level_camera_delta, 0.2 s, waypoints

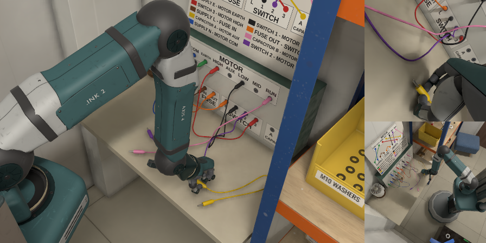R 74 920 683, 16 98 -12, 64 -1 77, 2, tips 18 33 106, 19 55 107, 7 45 63. Base. Camera 1717, 1 70 72, 100 -1 0

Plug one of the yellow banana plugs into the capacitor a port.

R498503499512523512498t500502498i501495497m500500500 B500500500
